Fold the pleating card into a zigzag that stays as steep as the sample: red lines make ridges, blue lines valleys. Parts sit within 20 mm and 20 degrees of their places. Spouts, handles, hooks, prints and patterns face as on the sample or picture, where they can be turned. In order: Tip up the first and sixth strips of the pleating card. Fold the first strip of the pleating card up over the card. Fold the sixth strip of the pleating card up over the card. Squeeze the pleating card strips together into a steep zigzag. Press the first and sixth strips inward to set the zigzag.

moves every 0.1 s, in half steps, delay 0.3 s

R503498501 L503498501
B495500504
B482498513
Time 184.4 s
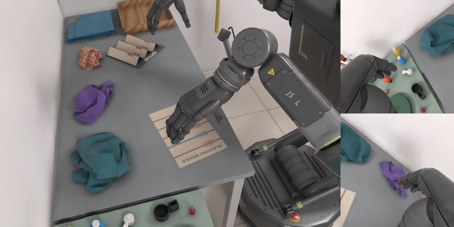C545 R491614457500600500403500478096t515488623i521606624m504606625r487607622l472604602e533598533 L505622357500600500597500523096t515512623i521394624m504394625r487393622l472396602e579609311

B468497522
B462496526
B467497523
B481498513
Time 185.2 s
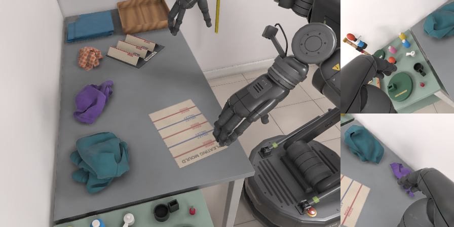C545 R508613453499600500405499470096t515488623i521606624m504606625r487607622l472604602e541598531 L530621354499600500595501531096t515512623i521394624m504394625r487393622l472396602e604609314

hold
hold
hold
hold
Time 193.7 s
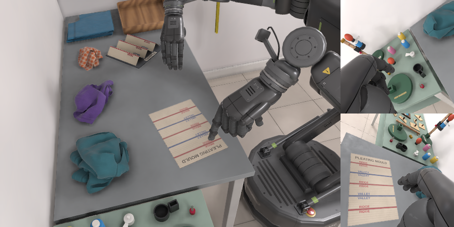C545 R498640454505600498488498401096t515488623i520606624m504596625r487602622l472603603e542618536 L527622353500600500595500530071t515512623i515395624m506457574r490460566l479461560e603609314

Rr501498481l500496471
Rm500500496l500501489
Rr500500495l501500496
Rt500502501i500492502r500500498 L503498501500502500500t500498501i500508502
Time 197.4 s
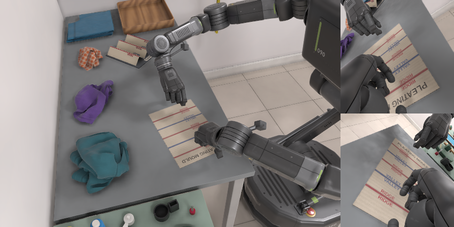C545 R494687447505599490542489410026t516519607i516575607m506543574r490540566l478539560e538640521 L520687391495599509542510410026t516481606i516425608m506456574r490460566l478461560e597646325

R505534504 L499534510
R503524501 L500524504
R503516498 L503516501
R502510499 L502512499
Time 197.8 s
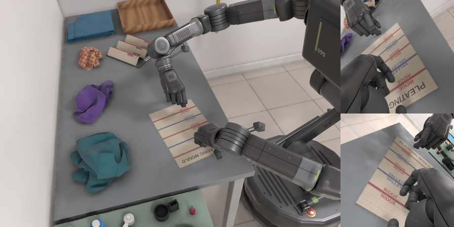C545 R495690448505599490542489410026t516519607i516575607m506543574r490540566l478539560e539641521 L520690393496599509541510409026t516481606i516425608m506456575r490460566l478461560e596647327

R502506499
hold
hold
hold
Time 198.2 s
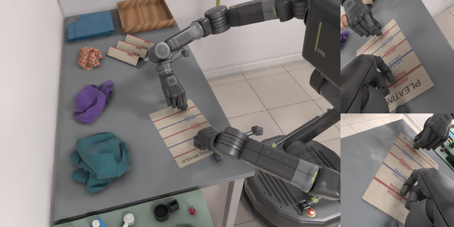C545 R495694448505599490542489410026t516519607i516575607m506543574r490540566l478539560e539643520 L520694393496599509541510409026t516481606i516425608m506456575r490460566l478461560e596650328

R503504501 L503504501
R503506501 L501508502
hold
R502506499
hold
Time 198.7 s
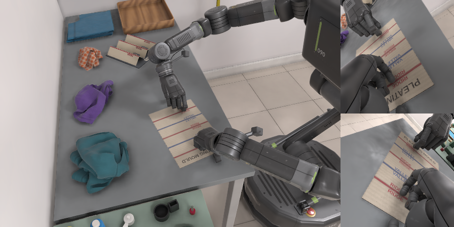C545 R495695448504599490542490410026t516519606i516575607m506543574r490540566l478539560e539643520 L520695393495599509541510409026t516481606i516425608m506456575r490460566l478461560e596650328

hold
R502504496 L499502503
R502502492 L497500507
R504502491 L495500508
R505502490 L497500507
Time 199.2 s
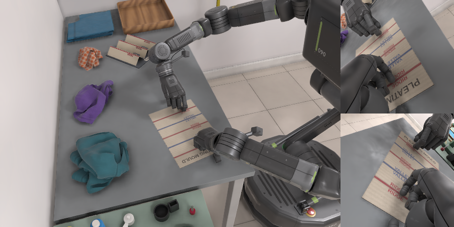C545 R495695448504599491541490410025t516519606i516575607m506543574r490540566l478539560e539643520 L520695393495599509541510409026t516482606i516425608m506456575r490460566l478461560e596650328

R506502491 L499500506
R507500493 L500500507
R507498493500500500500t499500500 L499496506500500500500
R506496494501500502500 L500494504499500498500
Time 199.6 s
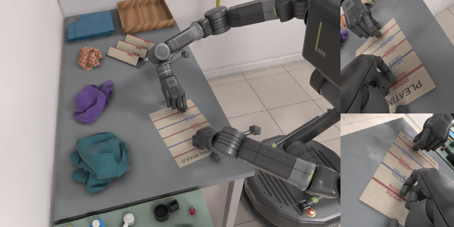C545 R495695446504599491541490410026t517519606i516575607m506543574r490540566l478539560e539643519 L518695395496599509541510409026t516482606i516425608m506456575r490460566l478461560e595650329

Lt499498500
R505496497500500500500
hold
Rt500502499
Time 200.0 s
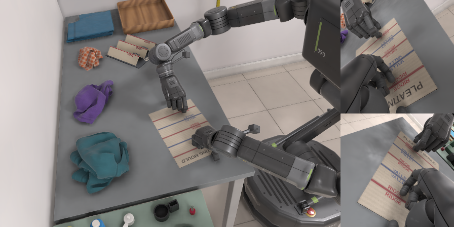C545 R495695446503600492541491409027t516517607i516575607m506543574r490540566l478539560e539643519 L518695395496600508541509409027t517483607i516425608m506456575r490460566l478461560e594650330

Lt500497499
R502494496504500502500t500503499 L501494502497500499500
R502490496507500503500t499503499 L501492502493500497500t500496498
R502488496508500505500 L501490502491500496500
R504490495510498505500 L501490502488500496500
R504488495511498507500t500503499 L502486503488500496500
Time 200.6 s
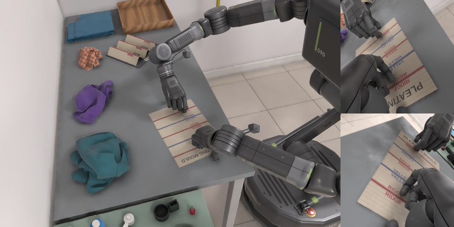C545 R495694446503600494541494409027t516517607i516575607m506543574r490540566l478539560e539642519 L518694395497600507542507409027t516483607i516425608m506456575r490460566l478461560e594649330

R504486495511500507500 L500486504487500494500
R504482495510500505500 L500484504490500495500
R506480494508500502500e491480494 L499480506492500495500
R506476491507500503500 L500478507493500497500
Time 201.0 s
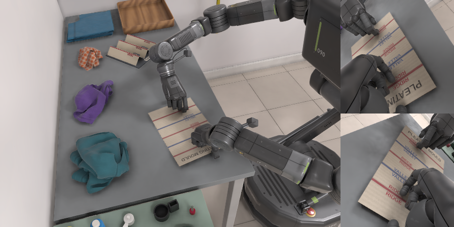C545 R495693446499600500542501409027t516518607i516575607m506543574r490540566l478539560e538641519 L518693395500600500542500409025t516481606i516425608m506456575r490460566l478461560e591646330

R507474489508500505500 L498474508492500498500
R509472487509500504500t500503498 L497472511491500496500t500499499
R509470485509500504500 L495472515492500495500e475472516
R510472482508500505500 L496474517492500495500
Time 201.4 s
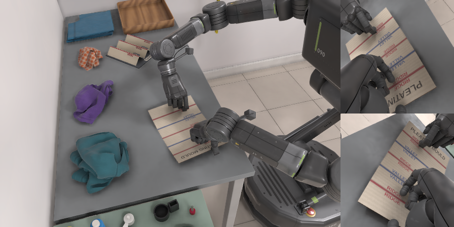C545 R495690446497600507541508409026t516518607i516575607m506543574r490540566l478539560e537637519 L518690395503600493542492409025t516481606i516425608m506456575r490460566l478461560e588643332

R512474481508498505500 L495472518491500496500t500499499
R512478481509498504500 L496476519491500496500
R511480479509500504500t500501500 L493480519492500495500
R511482479508500505500 L495482518492500495500
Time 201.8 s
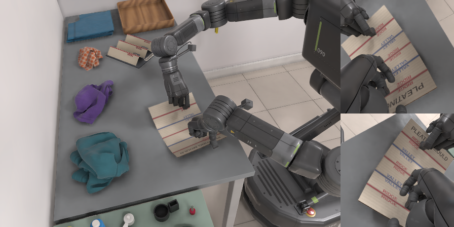C545 R496684444493599513540515410025t517520606i516575607m506543574r490540566l478539560e535634517 L517684397506599487542486410025t517481606i516425608m506456575r490460566l478461560e584638334

R511486484508500505500t500500501 L495486515491502496500
R506488491t500498501 L497490507t500501501
R505494497503500501500 L501494502497500499500
hold
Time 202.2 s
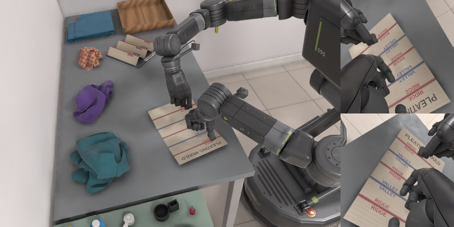C545 R498681440491598519540521411024t516520606i516575607m506543574r490540566l478539560e533631514 L516681401509598481541479411024t517480605i516425608m506456575r490460566l478461560e579634339

hold
R496498512 L509498487
R491498523497500499500 L514500477503500501500
R488502526490500495500 L515504474510500505500
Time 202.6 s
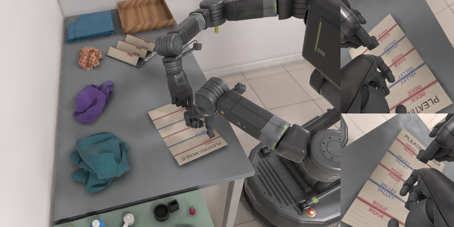C545 R498680439490597522540524412026t516519607i516575607m506543574r490540566l478539560e533630513 L515679401510597478540476412025t517481606i516425608m506456575r490460566l478461560e577633341

R490510525480500491500 L512510478521500511500
R491522527475500490500 L513520480526498512500
R489532528474498488500 L515532479526498512500
R489538528474498488500 L515538479526500512500
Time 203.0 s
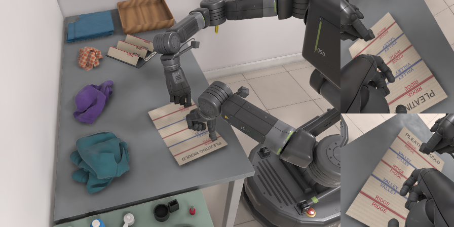C545 R496680443491598519541521411026t516519607i516575607m506543574r490540566l478539560e534631515 L517680398508598481541479411025t516481606i516425608m506456575r490460566l478461560e581634337

R491536523476500489500 L512536481524500511500
R496520512486500492500 L507522489514500508500
R500506504 L505506497507500503500
L503498501
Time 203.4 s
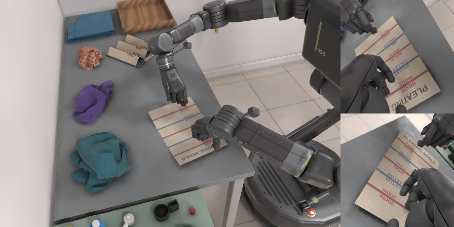C545 R494688448500600498542498409026t516519607i516575607m506543574r490540566l478539560e538639521 L520687394499600502542502409025t517481606i516425608m506456575r490460566l478461560e594645328

hold
R502498499500500500500 L500500500
R502502496497500499500 L499506503501500502500
R506506494 L499512506504500502500
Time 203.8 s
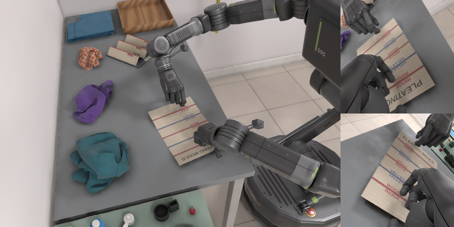C545 R494689449503600494542493410026t516519607i516575607m506543574r490540566l478539560e539640521 L520689393497600507542507410025t517481606i516425608m506456575r490460566l478461560e595647327

R506510494 L499514506
R504508495 L500510504
R504506495 L499506506
R505502492 L498502508
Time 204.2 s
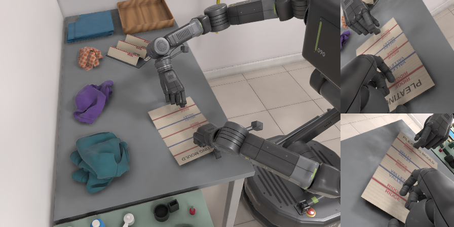C545 R494691449503600492542492410026t516519607i516575607m506543574r490540566l478539560e539641521 L519691394496600508542509410025t517481606i516425608m506456575r490460566l478461560e595648328

R506500491 L498498508
R506498491 L500496507
R504494495504500502500 L500496504493500497500
R504492495509500504500 L500492504490500495500
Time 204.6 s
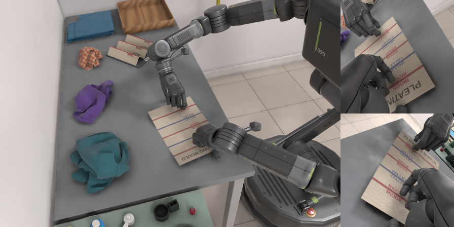C545 R494692447503600492542492410026t516519607i516575607m506543574r490540566l478539560e539642520 L519693396496600508542509410025t517481606i516425608m506456575r490460566l478461560e595649329

R504490495513500506500e491482496 L499488506487500494500
R504490495513500506500 L500484504487500494500t499500500e475476506
R504484495511500507500 L499480506488500496500e476474508
R506480494510500505500t500501499 L499478506490500495500
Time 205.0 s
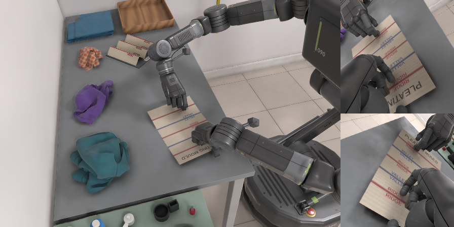C545 R495691447501600497542496409027t516518607i516575607m506543574r490540566l478539560e538641520 L518692396499600503542504410026t517482607i516425608m506456575r490460566l478461560e593648330

R505486497507500503500 L500486504493500497500
Lt500499499
R502498499
Rt500501500
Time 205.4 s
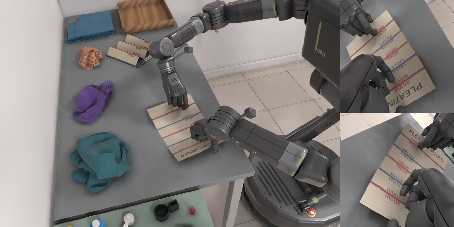C545 R495689446497600505542506409026t516518606i516575607m506543574r490540566l478539560e537637519 L518689397502600495542494410026t516482607i516425608m506456575r490460566l478461560e588643332

hold
R504490495504500502500 L499492503497500499500t501499500
R505484492508500505500 L499486506493500497500
R505480490510500505500 L499480510490500495500
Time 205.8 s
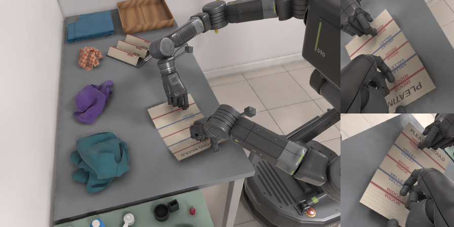C545 R495689446497600505542506409026t517518606i516575607m506543574r490540566l478539560e537637519 L518689397502600495542494410026t516482606i516425608m506456575r490460566l478461560e588643332

R507480489510500505500 L497478511490500495500
R510478486509500504500t499501499 L496478512490500495500
R510478486509500504500 L494480513491500496500t499498499
R509480485508500505500 L495480515491500496500
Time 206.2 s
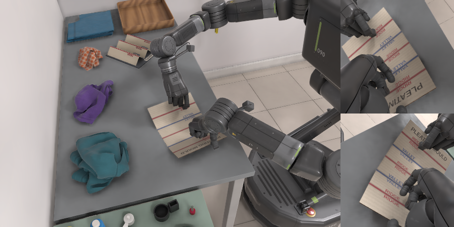C545 R496686445495599511542512410026t517518607i516575607m506543574r490540566l478539560e536635518 L518686398505599489542488410026t517482607i516425608m506456575r490460566l478461560e585640333

R508482486508500505500t501501500 L495482515492500495500
R508486486507500503500t500501500 L496484512493500497500
R507488489507500503500t501501500 L496488509494500499500
R505492492t500501499 L499494506
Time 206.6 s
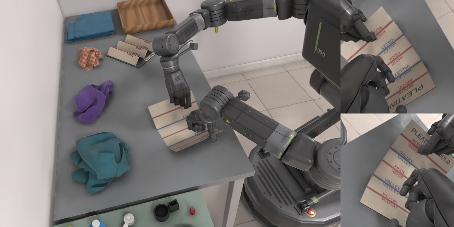C545 R497682442492598517541519411026t516519606i516575607m506543574r490540566l478539560e534633516 L517682400508598483542481411026t516481606i516425608m506456575r490460566l478461560e581637337

hold
hold
Rt500501500 Lt499500500
R503500501t499501500
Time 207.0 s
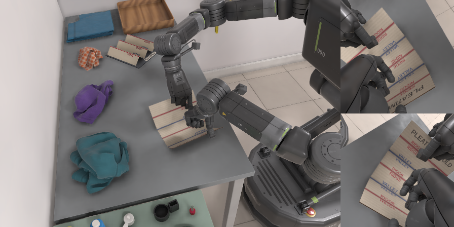C545 R498680441490597520541523412026t517519606i516575607m506543574r490540566l478539560e533631514 L516680402509598480541478412025t516481606i516425608m506456575r490460566l478461560e578634340

R500502504497500499500t500501500 L504502495503500501500
R498508508493500497500t499501500 L507508489506500501500
R496512512492500495500 L508512486509500504500
R495514515491500496500 L509514485510500505500
